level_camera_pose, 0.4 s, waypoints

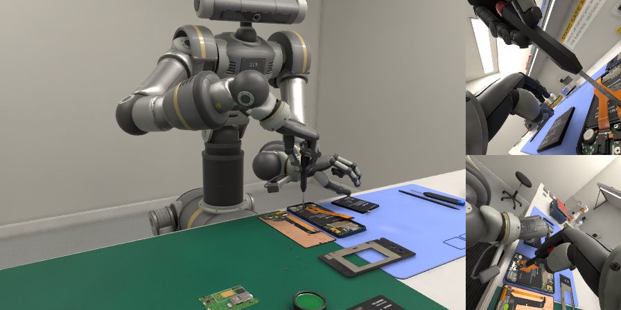R 146 197 736, 14 99 0, 96 -13 26, 2, tips 14 32 104, 22 47 106, 5 46 105, -8 35 48, -19 35 43. L 259 248 761, 77 56 -30, -47 82 34, 19, tips 13 -24 104, 20 -55 105, 6 -55 105, -8 -34 56, -18 -32 50. Camera 298, 0 23 97, 100 0 0
R537549434514599500596487526002t500500500i500500500m500500500r500500500l500500500 L565562440577556470453582534019t500500500i500500500m500500500r500500500l500500500

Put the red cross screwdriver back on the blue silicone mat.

R537549434514599500596487526001t500508497i498494498m500497499r500501499 L565562440576557470452581534020t500501500i501500500
